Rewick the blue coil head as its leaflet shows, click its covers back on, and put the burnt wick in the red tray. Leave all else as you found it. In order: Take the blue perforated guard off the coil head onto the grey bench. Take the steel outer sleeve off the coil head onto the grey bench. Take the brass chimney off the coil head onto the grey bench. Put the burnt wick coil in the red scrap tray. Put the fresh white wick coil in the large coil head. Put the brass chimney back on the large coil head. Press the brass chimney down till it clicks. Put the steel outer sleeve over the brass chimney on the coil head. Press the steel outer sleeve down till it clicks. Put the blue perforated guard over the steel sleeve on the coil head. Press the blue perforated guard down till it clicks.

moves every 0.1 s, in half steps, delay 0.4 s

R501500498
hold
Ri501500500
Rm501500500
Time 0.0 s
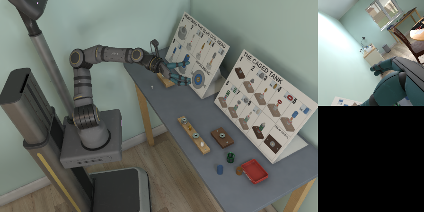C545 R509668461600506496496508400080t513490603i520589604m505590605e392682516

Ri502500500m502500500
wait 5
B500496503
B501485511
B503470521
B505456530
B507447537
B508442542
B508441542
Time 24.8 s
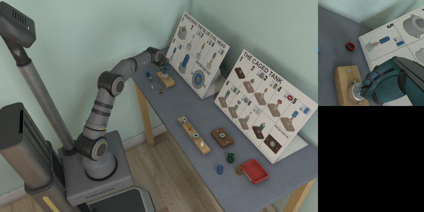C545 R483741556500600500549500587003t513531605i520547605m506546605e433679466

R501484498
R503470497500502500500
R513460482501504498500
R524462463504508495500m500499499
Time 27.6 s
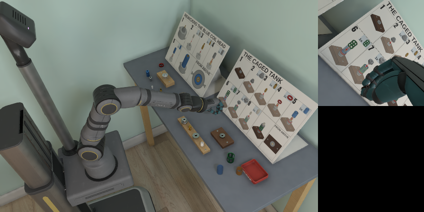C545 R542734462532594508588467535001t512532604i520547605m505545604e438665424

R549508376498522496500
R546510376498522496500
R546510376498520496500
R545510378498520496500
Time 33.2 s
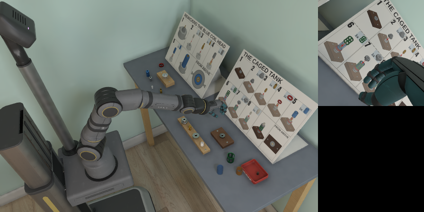C545 R539733468530595510585469541016t512525604i520553605m505554605e436664426

R418504604499476504500
R415502604499476504500
R411502600499474504500
R408502597499476504500
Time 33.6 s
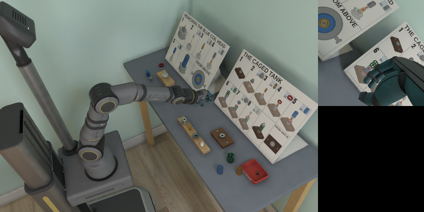C545 R525734487526596513579471554016t512525604i520553605m505554605e432663430

R406500593499476504500
R404500592498476506500
R401500589498476506500
R398500587499476504500
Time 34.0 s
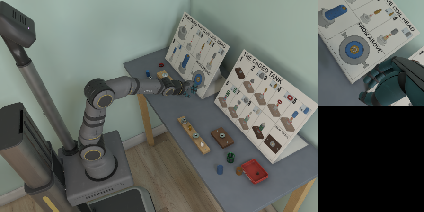C545 R510735505522596516571473565016t512525604i520553605m505554605e428662435

R395500584499478504500
R395502581499478504500
R397506580498478506500
R405520573498480506500
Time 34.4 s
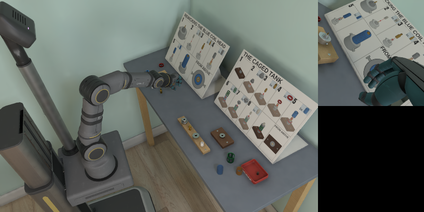C545 R493735521517597517561476575016t512525604i520553605m505554605e424661439

R422538559499484504500
R442552542499488502500
R468552522
R486540509500496500500
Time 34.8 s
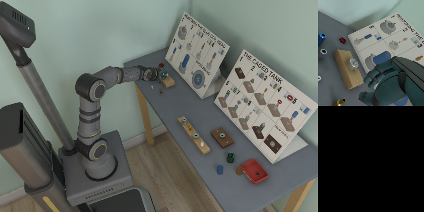C545 R474736535512598518551479583016t512525604i520553605m505554605e420662444

R497522503
R500508500
hold
hold
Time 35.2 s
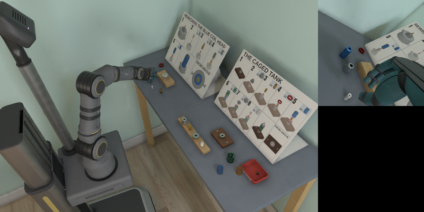C545 R464744542510598517546480586016t512525604i520553605m505554605e420664450

hold
hold
hold
R503498497
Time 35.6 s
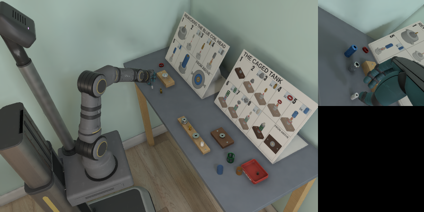C545 R464746542510598518546480587016t512525604i520553605m505554605e420664450

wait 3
R501514496
R501528496t500502500i500498500m500497500
R501538496t500504500i500496500m500495500
R501538498m500495500
R501524498t500504500i500496500m500495500
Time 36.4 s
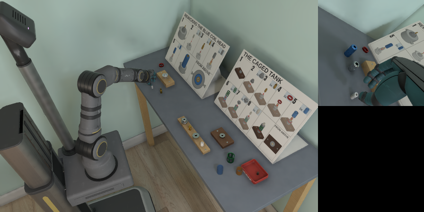C545 R464746542510598518546480587016t512525604i520553605m505554605e420664450

Rt500504500i500496500
R501502498t500501500i500499500m500499499
Rt501503499i500499500m500498499
Rt501503499i500499499
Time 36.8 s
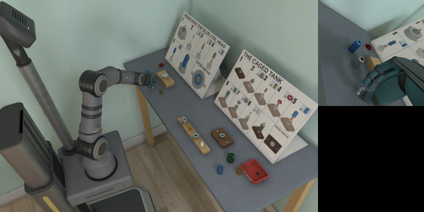C545 R464752541510598518546480587008t512528604i520550605m505549606e421666453

hold
Rm500498500
hold
hold
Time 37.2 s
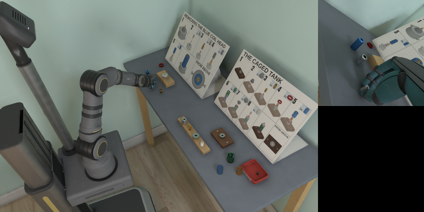C545 R464753541510598518546480587003t513531604i520548605m505546605e421666453

R501482498
R501464498
R506436502
R513420509499500502500
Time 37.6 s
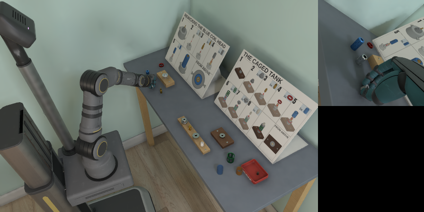C545 R464753541510598518546480587002t513532604i520547604m506545605e421666453

R537422524496502505500
R561438542495502506500t499502499
R581464557493504508500i500499500m500499499
R584486559493504508500
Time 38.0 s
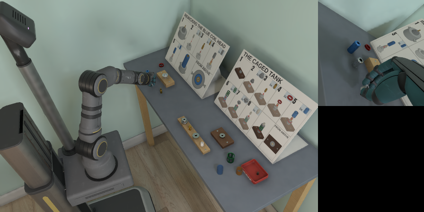C545 R465746542510598518546480587002t513532604i520547604m505545605e420664450

R570504547495504506500
R549512532t501501500
R528510516
hold
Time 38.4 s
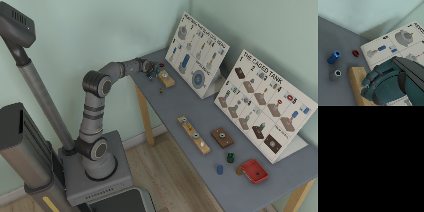C545 R475737549506599514548485587001t513532603i520547605m505544605e428669455

Ri499499500
hold
hold
R501500498500500503500
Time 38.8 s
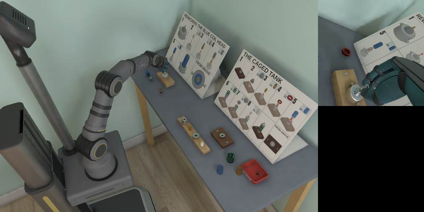C545 R482738555504599512549488586001t513532604i520547605m505544604e433674460

R501502498502500504500
R501506498
R501508498
R500512497
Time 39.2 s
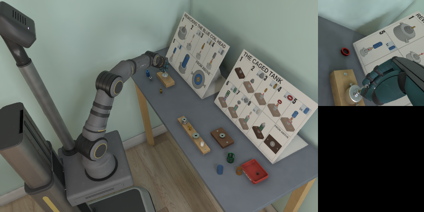C545 R483739555505599512549487586001t513532604i520548605m505544604e433674460

R500512497
R500510497t500502500
R501504498
hold
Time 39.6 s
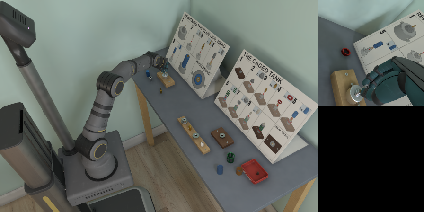C545 R483740555503599513549488586001t513532604i520548605m505544604e434675460

Ri500498499
hold
hold
R501498498t500501500i499500500
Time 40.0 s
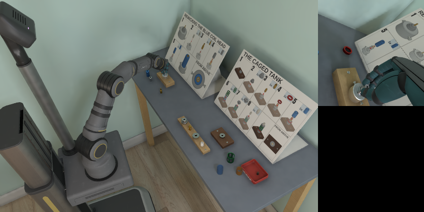C545 R483741555503599513549488586001t513532604i520548605m505544604e434675460

R501496498t500499500i500501500m500501500
Ri500502500m500502500
R501494498t500498500i500502500m500503500
R503482497499500502500t500497500i500503500m500503500
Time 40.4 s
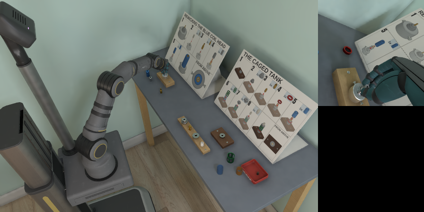C545 R483741555503599513549488586001t513532604i520547605m505544604e434675460

R501468493
R494466474496500502500t500492500i500507500m500509500
R487472451493500502500i500505500m500509501
R477484419489500504500
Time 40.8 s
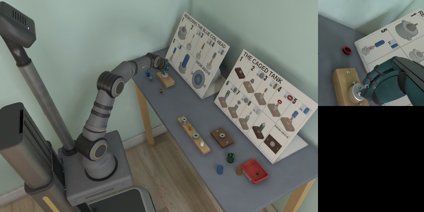C545 R483741555503599513549488586005t513531604i520550605m505546604e434675460

R471498399486500504500
R471520396486500504500
R474538408486500504500
R483548437
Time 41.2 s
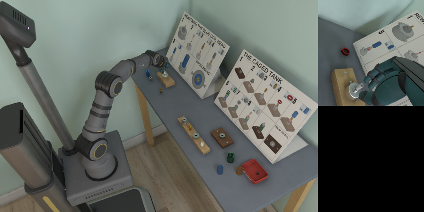C545 R481736550502599510549490586019t513524604i520556605m506555605e431670455

R490544465493500502500
R498528487
R501514496
hold
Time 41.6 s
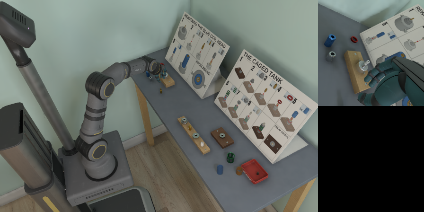C545 R477740533500600502550498587021t513522604i520556605m505556605e427664446

hold
hold
R501508498
R501518498
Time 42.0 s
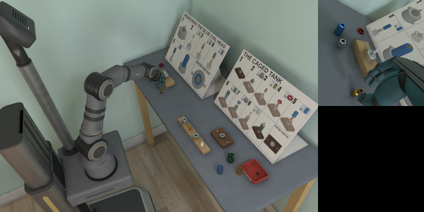C545 R476744531500600500550500587021t513522604i520556605m505556605e427665447

R501530498
R501536498t500502500i500499500m500498500
R500536497t500504500i500496500m500495500
R500528497
R500516497t500504500i500496500m500495500
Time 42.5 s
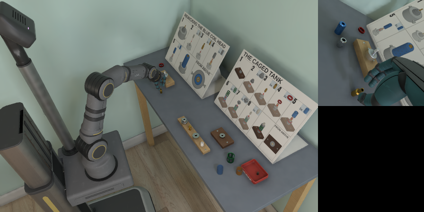C545 R476746531500600500550500587021t513522604i520556605m505556605e428665447

Rt500503500i500496500m500495500
Rt500503500i500496500m500495500
Rt500503500i500496500m500495500
Rt500503500i500496500m500495500
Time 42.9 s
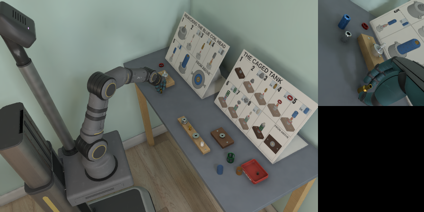C545 R476752531500600500550500587014t513526604i520553605m505552605e429666449

Rt500499500m500499500
Rt500504499i500499500m500499499
hold
Rt500506499m500497499
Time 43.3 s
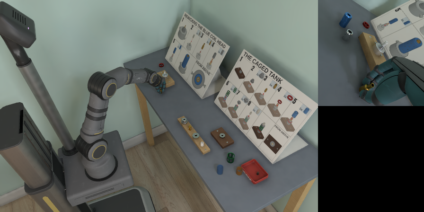C545 R476753531500600500550500587007t513528604i520549605m506546606e429666449

R501498498i499498499
R501486498
R503470500
R502446501
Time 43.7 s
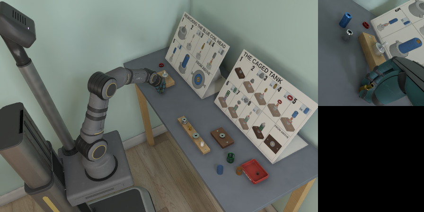C545 R476752531500600500550500587006t513529604i520548606m506546605e429666449

R502426504
R506418518
R511422539501500498500
R520444568
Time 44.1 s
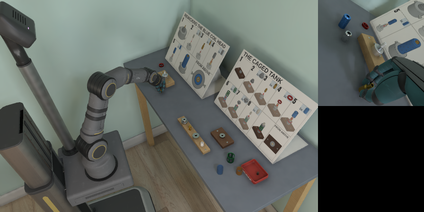C545 R476750531500600500550500587005t513529605i520548605m506545606e428665448

R528468590504500498500
R530490597
R525500590504500498500
R519508570
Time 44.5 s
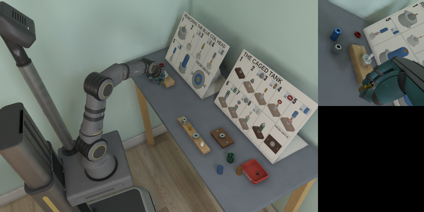C545 R477736535500600501550499587005t513529605i520548605m506545606e427665449

R513512546
R509510523
hold
hold
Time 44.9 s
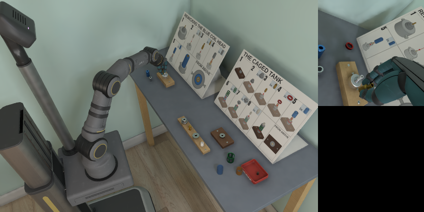C545 R481734551501600502550498587005t513529605i520548605m506545606e433674460

hold
hold
R501500498
R503502500497500500500
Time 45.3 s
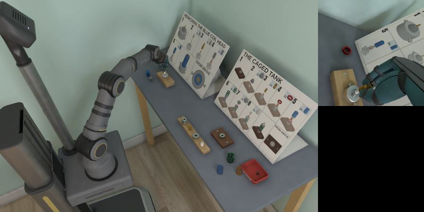C545 R483736556501600502550497587005t513529605i520548605m506545606e434677463

R503506500
R503508500
R501512498
R500514497
R500516497
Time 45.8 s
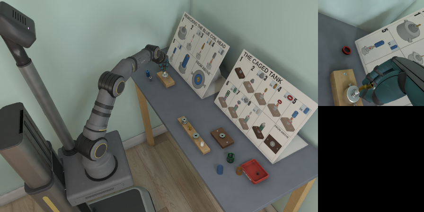C545 R483737556501600501550498587005t513529605i520548605m506545606e434677463

R500518497
R501512498
hold
hold
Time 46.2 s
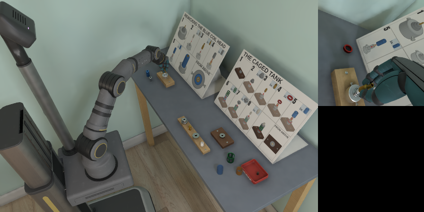C545 R483739556501600501550498587005t513529605i520548605m506545606e434678464

hold
Rt501503499m499499499
R501496498t500501500i500499500m500499500
Rt500499500i500501500m500501500
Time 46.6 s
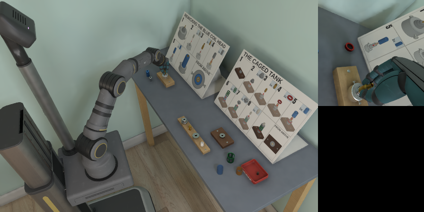C545 R483741556501600501550498587005t513529605i520548605m506545606e434678464

R501492498t500499500i500502500
R501484498499498502500t500498500i500502500m500502500
R500472497t500498500i500503500m500503500
R501464496t500495500i500505500m500507500
R501460493t500498500i500504500m500507500
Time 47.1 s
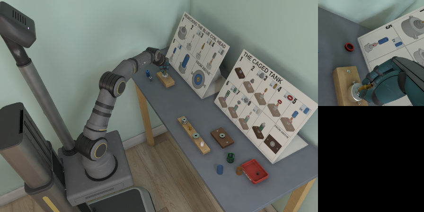C545 R483740556501600501550498587007t513527605i520549606m506546606e434678464

R499468483
R497480473
R497498473
R499510483
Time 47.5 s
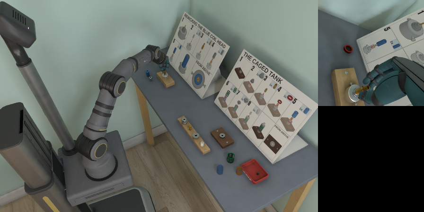C545 R483736556501600500549499587015t513524605i520553605m506551606e434678463

R501516493
R501516498
R502516501
R503520503
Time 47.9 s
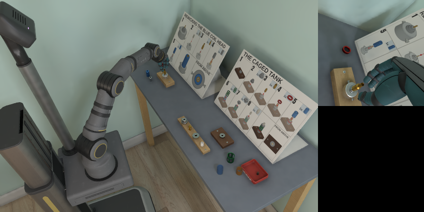C545 R482733552501600501549499587018t513524605i520554606m506554606e433675460

R505524504
R504524501
R503514497i501504502
R501504493i501506502
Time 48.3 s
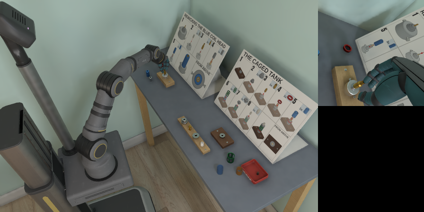C545 R482734552501600501549498587017t513524605i520553605m506554606e434675460

R498494490i501507502
R498488490i501507502
R500488494
R500490497i500501500
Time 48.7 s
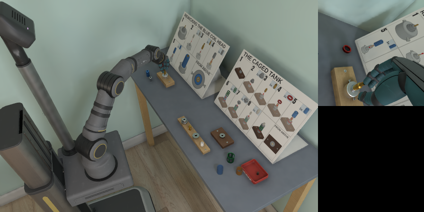C545 R483735553501600502549498587016t513524605i520551604m506554606e434675461

Ri499497499
hold
hold
R490492502t500495500i500504500m500505500
